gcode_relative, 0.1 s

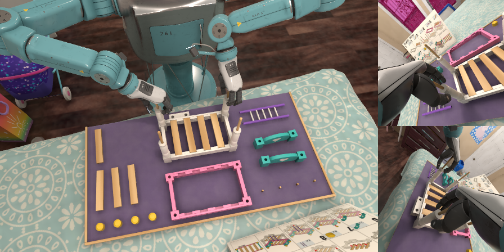R 477 -116 166, 0 -1 -100, 37 93 0, 31, tips 15 24 124, 24 70 126, 6 70 125. L 479 118 166, 0 -1 -100, -96 -29 0, 31, tips 15 -24 124, 24 -70 125, 7 -70 126. Base. Camera 916 -66 876, -45 5 -89, 18 98 -3

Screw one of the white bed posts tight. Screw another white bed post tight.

T1 G91 G1 X0.7 Y-0.3 Z0.4 A0.2 B0.2 C9.4 S24.3
T1 M100 (thumb) -0.1 6.2 0.0
T1 M100 (index) 0.0 -7.1 0.0
T1 M100 (middle) 0.0 -5.1 0.0
T2 G91 G1 X-0.3 Y0.0 Z-0.5 A0.0 B0.4 C9.4 S25.6
T2 M100 (thumb) -0.2 -3.3 0.0
T2 M100 (index) 0.0 5.8 0.0
T2 M100 (middle) 0.0 5.9 0.0
